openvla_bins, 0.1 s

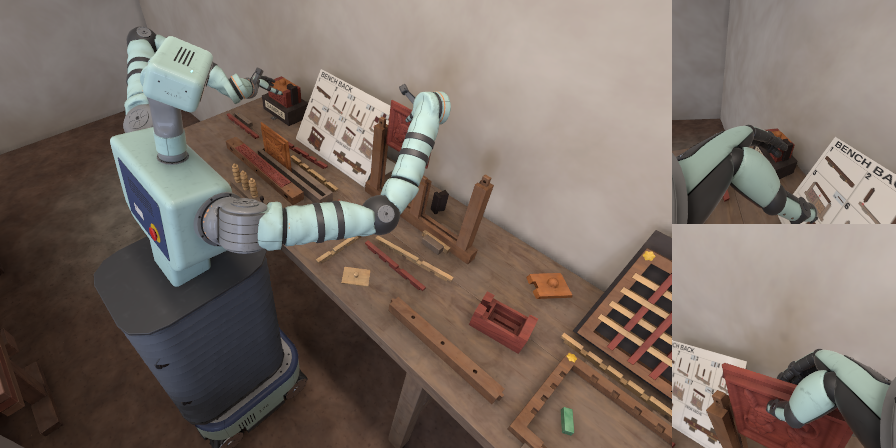R 218 -305 1166, -44 15 89, 76 -46 46, 10, tips 13 27 104, 20 49 105, 5 50 105. L -213 -482 1435, 78 7 62, 44 65 -62, 70, tips 13 2 104, 20 -80 105, 6 -80 105. Base. Camera 1001, 0 -69 -72

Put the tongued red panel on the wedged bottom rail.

126 130 131 128 128 128 0 128 128 128 128 128 128 128 128 128 128 128 128 128 128 128 220 128 128 128 128 128 128 128 128 128 128 128 128
